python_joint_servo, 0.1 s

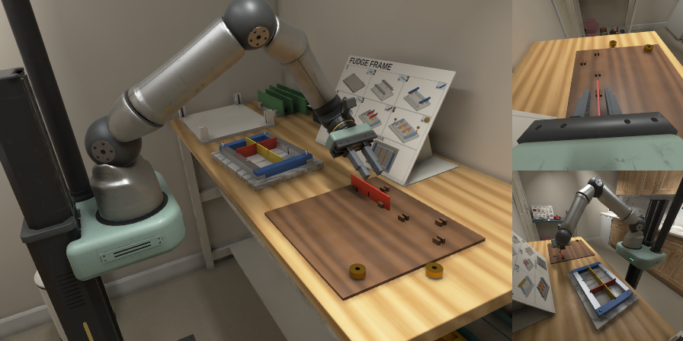R joints 29 53 40 100 91 -86 144, 572 -184 84, 0 -82 -57, -100 0 0, 26. Torso joints 543. Camera 32 -884 513, 31 85 -42, 91 -39 -12
arm.servo_j([0.503, 0.925, 0.696, 1.749, 1.583, -1.497, 2.519])
arm.gripper.move(0.026)
torso.move(0.543)

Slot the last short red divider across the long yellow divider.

arm.servo_j([0.500, 0.954, 0.675, 1.729, 1.570, -1.496, 2.531])
